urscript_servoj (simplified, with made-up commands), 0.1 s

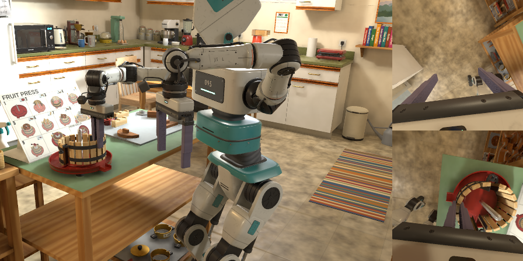R joints 90 29 -85 78 -91 95 23, 541 -159 112, 0 0 -100, 45 -89 0, 10. L joints -39 136 39 82 126 -86 21, 494 355 244, 0 0 -100, 0 -100 0, 128. Torso joints 317. Base. Camera 970 1216 630, -51 -80 -30, -85 53 4
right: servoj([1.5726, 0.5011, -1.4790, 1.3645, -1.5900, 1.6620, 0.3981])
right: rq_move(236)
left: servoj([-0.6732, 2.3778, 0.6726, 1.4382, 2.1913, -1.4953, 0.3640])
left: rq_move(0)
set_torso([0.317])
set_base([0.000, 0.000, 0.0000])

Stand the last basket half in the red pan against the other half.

right: servoj([1.5644, 0.5001, -1.4828, 1.3619, -1.5979, 1.6540, 0.3963])
right: rq_move(255)
set_base([0.000, 0.000, -0.0001])
